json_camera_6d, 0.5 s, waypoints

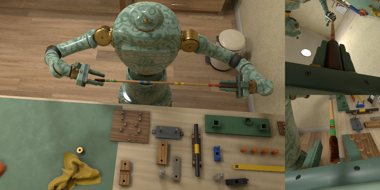R -206 -78 1219, 93 23 30, -2 81 -58, 46. L 397 -46 1196, -100 -5 3, -6 97 -22, 25. Base. Camera 1295, 0 -46 -89
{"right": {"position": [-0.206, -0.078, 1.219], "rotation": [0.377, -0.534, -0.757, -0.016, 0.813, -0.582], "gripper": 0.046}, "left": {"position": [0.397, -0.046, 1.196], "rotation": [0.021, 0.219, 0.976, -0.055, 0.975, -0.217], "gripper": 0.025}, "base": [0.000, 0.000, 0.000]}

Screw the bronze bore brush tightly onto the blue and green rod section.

{"right": {"position": [-0.209, -0.079, 1.221], "rotation": [0.204, -0.866, -0.457, 0.050, 0.475, -0.879], "gripper": 0.046}, "left": {"position": [0.397, -0.047, 1.196], "rotation": [0.056, -0.808, 0.586, -0.017, 0.586, 0.810], "gripper": 0.000}, "base": [0.000, 0.000, 0.000]}
